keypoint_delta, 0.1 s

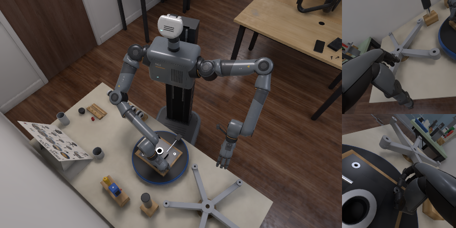R -62 1429 511, 0 100 0, 79 0 -61, 4, tips 17 31 107, 25 58 108, 6 45 65, -13 42 58. L 289 1314 536, 0 100 0, 33 -1 94, 96, tips 17 13 122, 29 -106 123, 6 -107 125, -18 -107 121. Base. Camera 1516, -1 84 54, 100 1 0

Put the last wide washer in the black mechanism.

R500506499504500496497500502t501503498i500496498m500500500r500500500 L501500501 B500500500
